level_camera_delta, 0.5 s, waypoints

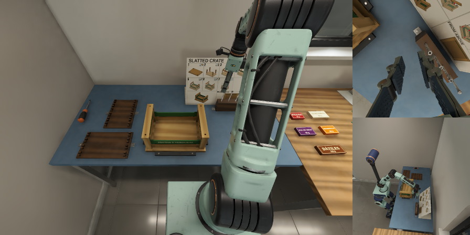R 265 476 573, -1 100 -1, 40 2 92, 28. Base. Head 0 53. Camera 688, 0 79 61, 100 0 0

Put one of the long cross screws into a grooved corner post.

R525512533502484500500 B500500500 E500500
